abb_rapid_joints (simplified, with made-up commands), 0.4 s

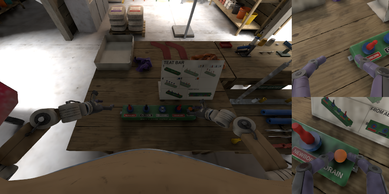R joints -4 30 -8 90 -34 -29 119, 413 -304 78, 59 27 -76, 42 -91 0, 26, tips 0 -21 145, 0 21 146. L joints 2 38 -22 117 -40 -51 150, 401 236 174, 60 -24 -77, -37 -93 0, 62, tips 0 39 146, 0 -39 147. Torso joints 702. Base. Head 0 57. Camera 84 0 738, 54 0 -84, 0 -100 0
T_ROB_R: MoveAbsJ [-4.1,29.6,-8.4,89.7,-34.3,-29.0,118.8], v10, fine, tool0;
T_ROB_R: g_MoveTo 25.7;
T_ROB_R: Set_thumb [0.0,-21.2,145.2];
T_ROB_R: Set_index [0.0,21.0,145.7];
T_ROB_L: MoveAbsJ [1.8,37.5,-22.0,116.6,-39.5,-50.9,149.6], v10, fine, tool0;
T_ROB_L: g_MoveTo 61.6;
T_ROB_L: Set_thumb [0.0,39.3,146.2];
T_ROB_L: Set_index [0.0,-38.9,146.7];
Set_torso [702.0];
Set_base [0.0,0.0,0.0];
Set_head [0.1,57.0];

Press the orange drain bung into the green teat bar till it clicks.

T_ROB_R: MoveAbsJ [-13.5,36.5,-0.1,107.2,-42.9,-31.9,131.4], v200, fine, tool0;
T_ROB_R: g_MoveTo 59.4;
T_ROB_R: Set_thumb [0.0,-38.2,145.7];
T_ROB_R: Set_index [0.0,37.6,146.2];
T_ROB_L: MoveAbsJ [-5.2,43.1,-18.2,122.4,-38.8,-48.5,151.6], v100, fine, tool0;
T_ROB_L: g_MoveTo 62.1;
T_ROB_L: Set_thumb [0.0,39.2,146.2];
T_ROB_L: Set_index [0.0,-39.8,146.6];
Set_base [0.0,0.2,0.0];
Set_head [0.0,56.9];
